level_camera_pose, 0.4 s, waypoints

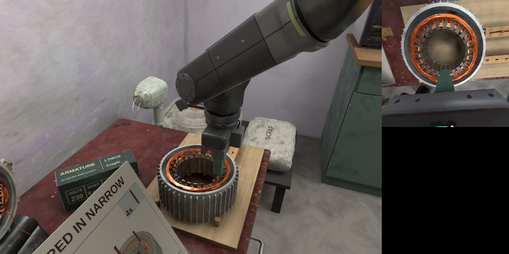R 59 388 453, -1 100 0, 37 0 93, 0. Camera 495, 0 52 85, 100 1 0
R515597363499600500537500593000

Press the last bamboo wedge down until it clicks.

R513592372499600500537500593018
